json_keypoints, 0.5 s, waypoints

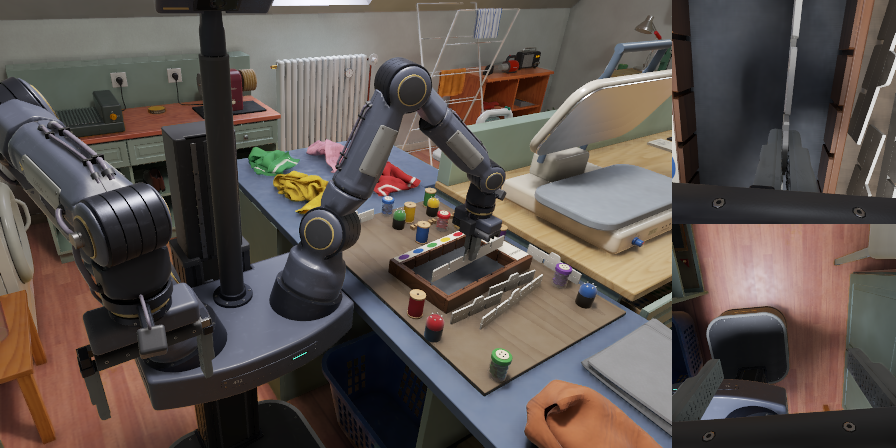R 370 -247 1136, 0 0 -100, 0 -100 0, 110. L 166 564 942, 0 4 -100, 100 6 0, 4. Base. Camera 813 -304 1598, -71 49 -50, 55 84 4
{"right": {"points": [370.5, -246.8, 1256.2, 370.6, -181.9, 1136.2, 370.3, -311.9, 1136.2]}, "left": {"points": [166.4, 559.4, 1062.3, 177.9, 564.6, 942.4, 154.4, 563.1, 942.4]}, "base": [0.0, 0.0, 0.000]}

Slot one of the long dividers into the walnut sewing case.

{"right": {"points": [370.9, -246.7, 1256.1, 371.1, -181.7, 1136.1, 370.8, -311.7, 1136.1]}, "left": {"points": [167.7, 558.4, 1052.7, 176.9, 563.6, 932.7, 156.9, 562.5, 932.8]}, "base": [0.1, -0.1, 0.000]}
